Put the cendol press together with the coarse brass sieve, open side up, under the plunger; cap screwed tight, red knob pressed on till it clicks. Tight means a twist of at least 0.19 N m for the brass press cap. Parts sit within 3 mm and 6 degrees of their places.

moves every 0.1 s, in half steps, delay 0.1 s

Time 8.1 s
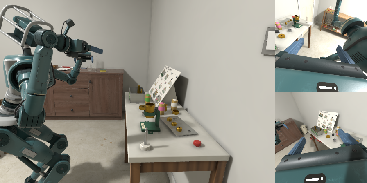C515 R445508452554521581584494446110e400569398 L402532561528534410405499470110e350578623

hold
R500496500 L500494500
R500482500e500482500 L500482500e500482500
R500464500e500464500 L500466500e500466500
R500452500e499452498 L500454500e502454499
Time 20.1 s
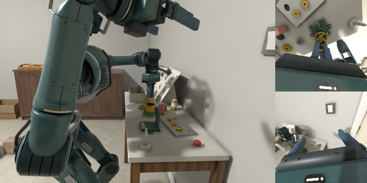C515 R519488354580521557559494419110e457550320 L519564458500600500444500417013e507521532

hold
L504500501
L506504500
L504512499
L501522497
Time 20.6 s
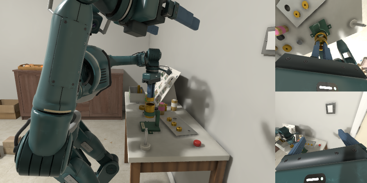C515 R519488354580521557559494419110e457550320 L519564458500600499444500417013e507521532

L500530500
L500532500
L500534500
L498534501
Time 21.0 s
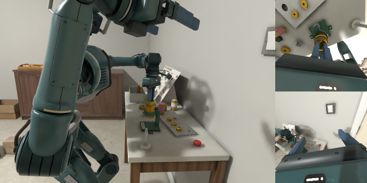C515 R519488354580521557559494419110e457550320 L520569458500600500444500417013e508524532

L498532501
L500532500
L500524500
L500514500
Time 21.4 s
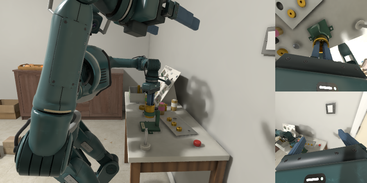C515 R519488354580521557559494419110e457550320 L520576458500600500444500417013e507528532

L500506500
hold
hold
L500500500500500500494
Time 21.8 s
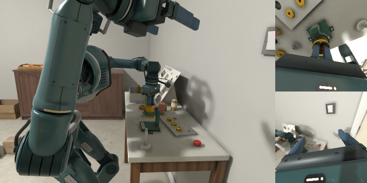C515 R519488354580521557559494419110e457550320 L520579458500600500444500417013e507529533

hold
hold
hold
hold
hold
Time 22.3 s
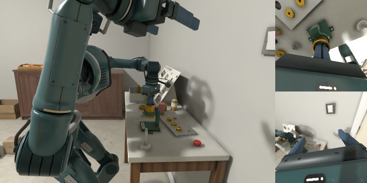C515 R519488354580521557559494419110e457550320 L520579458500600500444500417003e507529533

L500486500
L499472498
L499462496
L498460490497500499500
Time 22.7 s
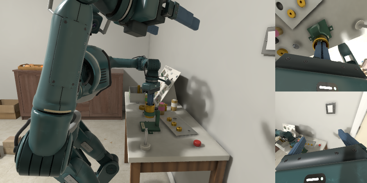C515 R519488354580521557559494419110e457550320 L519575457500600499444500417003e507528532

L493478469493504492500
L487502445486506486529
L482514421482508479500
L479518406478510474500
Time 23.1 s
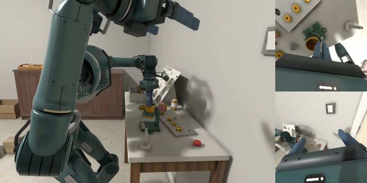C515 R519488354580521557559494419110e457550320 L518572449508599492441498419012e509526529

L476526392475512473500
L475522396475510473500
L475518403475510473500
L479516412478508476500
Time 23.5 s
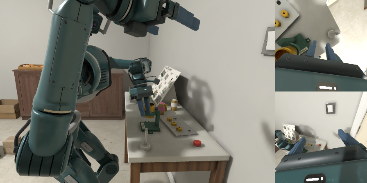C515 R519488354580521557559494419110e457550320 L513576427527593475434499425032e511529517

L484512433485506482500
L489506459491504486500
L496502482495502493500
hold
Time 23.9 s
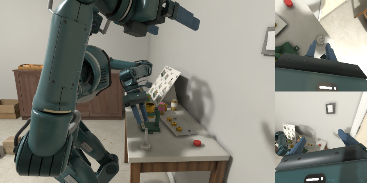C515 R519488354580521557559494419110e457550320 L510579414537586465431500428032e512532506

hold
L500500500
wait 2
L501508497
L504518492
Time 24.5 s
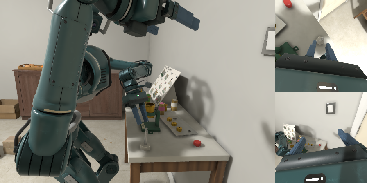C515 R519488354580521557559494419110e457550320 L510579414537586465431500428032e512532506

L510528486498500501500
L515538482
L517542483
L517540483
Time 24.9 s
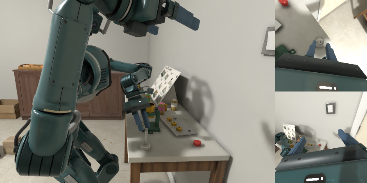C515 R519488354580521557559494419110e457550320 L512585411537586464431500428032e511536504

L512530487
L507520491
L505510496
hold
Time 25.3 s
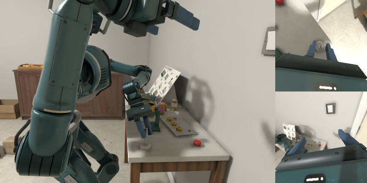C515 R519488354580521557559494419110e457550320 L515591408537586464431500428032e510540502

L500500500
hold
L500500500500500500475
L500500500
hold
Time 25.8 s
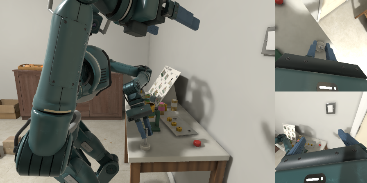C515 R519488354580521557559494419110e457550320 L515592408537586464431500428030e510540502

hold
hold
hold
L500498500
L500484500
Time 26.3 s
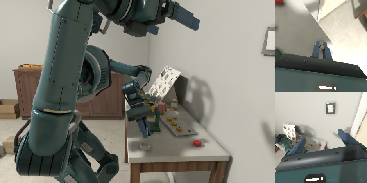C515 R519488354580521557559494419110e457550320 L515592408537586464431500428012e510540502

L501466504
L501442519
L500426536
L502422552e505450549
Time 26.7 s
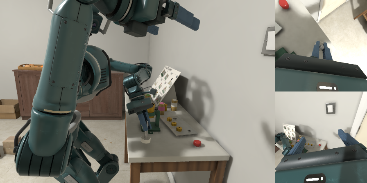C515 R519488354580521557559494419110e457550320 L515583411537586464431499428012e511536504

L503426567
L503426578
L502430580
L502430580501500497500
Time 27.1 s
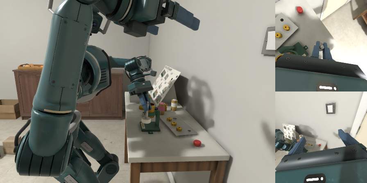C515 R519488354580521557559494419110e457550320 L515566426537586464431499428012e511527517

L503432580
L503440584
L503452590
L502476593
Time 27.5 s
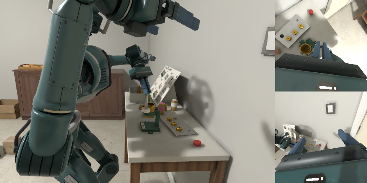C515 R519488354580521557559494419110e457550320 L515553441538585464431500428009e506520535

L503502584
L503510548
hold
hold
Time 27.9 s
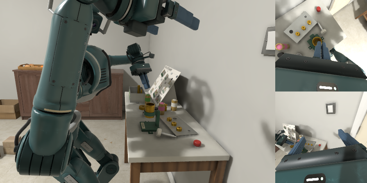C515 R519488354580521557559494419110e457550320 L515551458537585464431499428004e498522551

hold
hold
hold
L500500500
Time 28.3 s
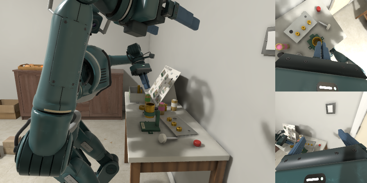C515 R519488354580521557559494419110e457550320 L515551458537586464431500428004e498522551

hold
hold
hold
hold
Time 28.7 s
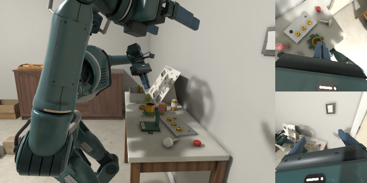C515 R519488354580521557559494419110e457550320 L515551458537586464431500428004e498522551

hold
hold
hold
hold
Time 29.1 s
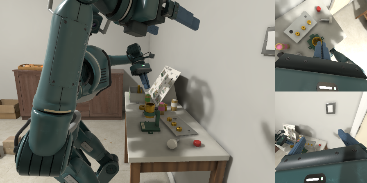C515 R519488354580521557559494419110e457550320 L515551458537586464431500428004e498522551

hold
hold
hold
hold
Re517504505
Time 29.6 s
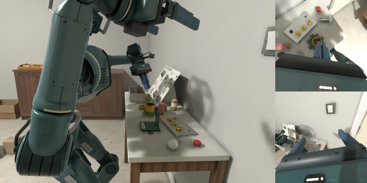C515 R519488354580521557559494419110e457550320 L515551458537586464431500428004e498522551

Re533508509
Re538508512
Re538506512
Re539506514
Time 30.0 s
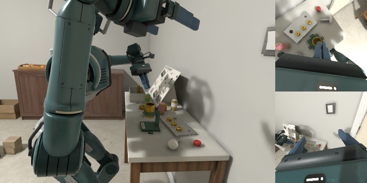C515 R519488354580521557559494419110e463551322 L515551458537586464431500428004e498522551

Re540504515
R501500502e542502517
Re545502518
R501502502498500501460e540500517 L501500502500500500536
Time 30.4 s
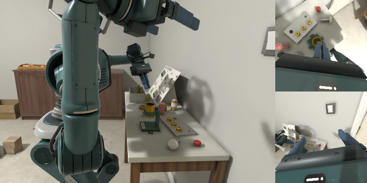C515 R519488354580521557559494419110e472552325 L515551458537586464431500428004e498521551

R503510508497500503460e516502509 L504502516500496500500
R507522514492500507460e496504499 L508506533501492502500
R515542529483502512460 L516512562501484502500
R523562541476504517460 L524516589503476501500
